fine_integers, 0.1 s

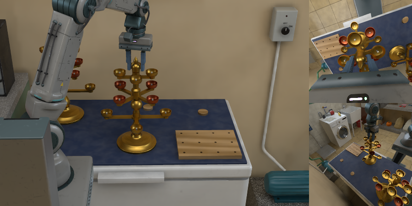R 437 -273 337, 0 0 -100, 21 98 0, 38. Base. Camera -1047 -278 1019, 87 -4 -49, -4 -100 1
43728,-27286,33652,-3274,-31205,-36,3793,0,0,0

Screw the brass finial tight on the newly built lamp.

43722,-27291,33643,-3274,-31205,-36,2893,12,-7,-1
